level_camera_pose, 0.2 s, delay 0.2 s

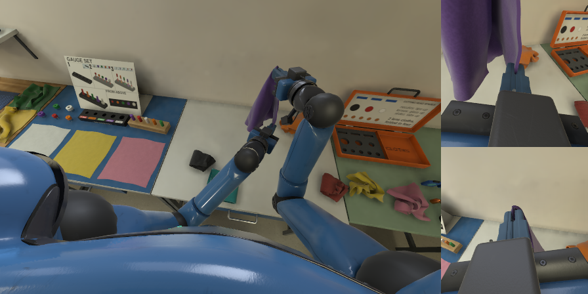R 179 320 470, -20 25 95, 98 0 21, 4. L 203 515 409, 55 28 79, 82 0 -57, 3. Base. Head 10 58. Camera 1587, 0 85 53, 100 0 0
R545580368480525595598500521004 L551629352555528579582500443003 B500500500 E500500

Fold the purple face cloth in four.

R545571368480524595598500521000 L551619352555528579582500443003 E501500
